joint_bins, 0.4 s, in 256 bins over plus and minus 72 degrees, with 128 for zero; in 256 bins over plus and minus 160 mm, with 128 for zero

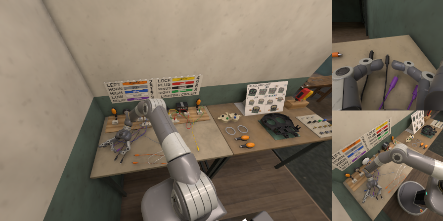R joints 3 77 22 68 -3 94 -89, 532 277 41, -62 61 -49, 62 77 16, 17, tips 0 -21 158, 30 125 157, 0 19 160, -30 124 158. Torso joints 868. Base. Camera 14 123 890, 64 -29 -71, -41 -91 0

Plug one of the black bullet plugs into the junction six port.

126 131 129 130 132 120 129 28 128 128 128 128 128 128 128 128 128 128 128 128 128 128 128 128
